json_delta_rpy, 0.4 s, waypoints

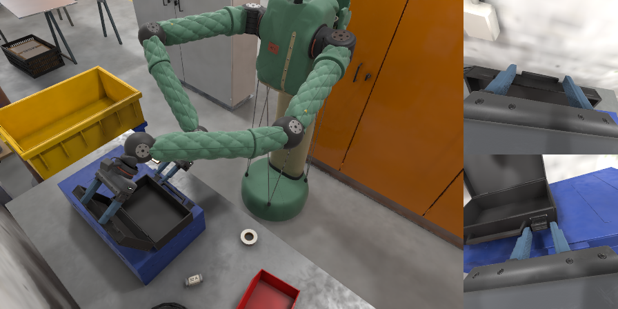R 968 40 160, 95 -2 -31, -2 -100 0, 35. L 1232 125 329, 86 -2 -51, -3 -100 0, 86. Camera 1326 708 1021, -52 -46 -72, -66 75 0

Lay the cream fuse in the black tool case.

{"right": {"position": {"x": -24.2, "y": -3.7, "z": 5.2}, "rotation": {"roll": -0.1, "pitch": 2.3, "yaw": 4.7}, "grip": 0.21}, "left": {"position": {"x": -29.3, "y": 26.4, "z": 23.3}, "rotation": {"roll": 0.7, "pitch": 2.7, "yaw": -3.6}, "grip": 0.76}}
